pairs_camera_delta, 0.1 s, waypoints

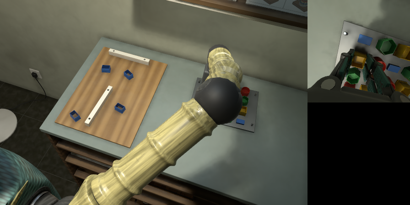R 254 -58 1322, -2 56 83, 96 24 -15, 34. Base. Camera 1091, 1 -57 -82

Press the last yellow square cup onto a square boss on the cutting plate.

position x=+0 y=+9 z=+14 rotation rx=+0.1 ry=+0.1 rz=+0.0 grip=-9 | base forward=+0 left=+0 turn_left=+0.0
